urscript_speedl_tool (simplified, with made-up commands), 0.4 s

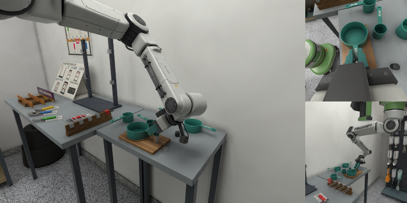R -4 325 599, -57 67 47, 63 -1 78, 17. Base. Camera 388, 0 32 95, 100 1 0

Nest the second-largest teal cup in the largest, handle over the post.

speedl(in_tool([0.000, 0.000, 0.000, 0.00, 0.00, 0.00]), a=5)
rq_move(168)
set_base([0.000, 0.000, 0.000])
